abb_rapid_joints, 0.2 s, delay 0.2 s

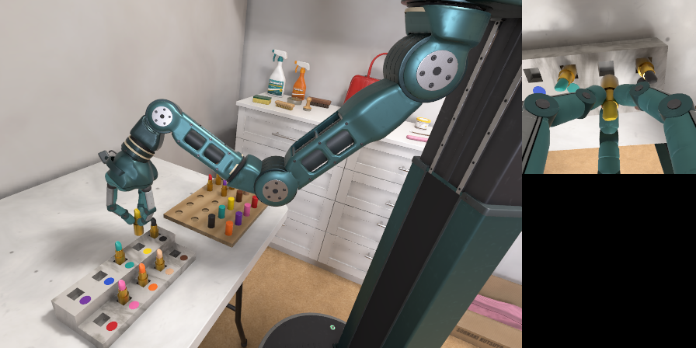R joints 10 34 88 21 -88 152, 596 -53 139, -1 0 -100, -92 -39 1, 10, tips 0 -12 152, 12 7 152, -12 7 152. Torso joints 632. Base. Camera 422 490 551, -15 -88 -46, -99 11 12
MoveAbsJ [10.2,33.7,88.3,20.6,-87.5,152.3], vmax, fine, tool0;
g_MoveTo 9.7;
Set_thumb [0.0,-12.2,152.0];
Set_index [11.9,6.9,152.2];
Set_middle [-11.8,6.8,152.2];
Set_torso [631.6];
Set_base [0.0,0.0,0.0];

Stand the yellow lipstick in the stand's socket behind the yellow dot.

MoveAbsJ [9.8,31.7,84.9,20.6,-81.8,151.1], vmax, fine, tool0;
g_MoveTo 0.0;
Set_thumb [0.0,0.1,145.5];
Set_index [-4.6,-2.8,141.9];
Set_middle [4.7,-2.9,141.8];
Set_base [0.1,0.0,0.0];
